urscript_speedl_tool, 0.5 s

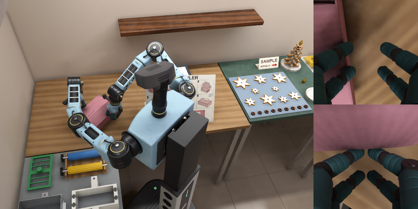R -217 1268 1076, -14 99 10, 60 0 80, 3, tips 19 -9 131, 19 10 131, -19 9 131, -19 -9 131. L -445 1259 1134, -13 99 10, -79 -17 59, 32, tips 18 26 131, 19 -23 131, -19 -22 131, -19 25 131. Base. Camera 1351, 2 73 68, 100 -3 0

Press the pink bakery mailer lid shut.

speedl(in_tool([0.038, 0.000, 0.006, 0.00, 0.00, 0.00]), a=5) # right
rq_move(244) # right
set_thumb([0.001, -0.003, 0.001]) # right
set_index([0.000, 0.000, 0.000]) # right
set_middle([0.000, 0.000, 0.000]) # right
set_ring([0.000, 0.000, 0.000]) # right
speedl(in_tool([0.000, 0.001, 0.000, 0.00, 0.00, 0.00]), a=5) # left
rq_move(154) # left
set_thumb([0.000, 0.000, 0.000]) # left
set_index([0.000, -0.005, 0.001]) # left
set_middle([0.000, -0.006, -0.001]) # left
set_ring([0.000, 0.000, 0.000]) # left
set_base([0.000, 0.000, 0.000])
